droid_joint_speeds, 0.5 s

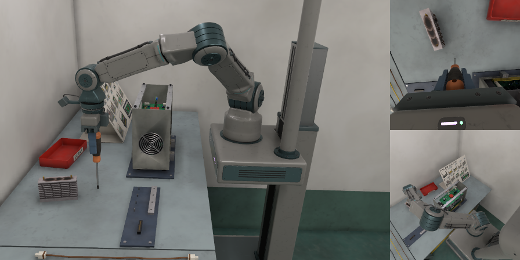R joints 118 -52 119 91 49 67 -10, 567 230 153, 0 0 -100, 0 -100 0, 32. Torso joints 504. Base. Camera 320 1250 639, -6 -92 -38, -100 4 6

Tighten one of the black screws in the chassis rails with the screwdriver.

[-0.01, 0.01, 0.00, 0.02, 0.00, -0.01, -0.01, 0.72, 0.000, 0.000, 0.000, 0.000]
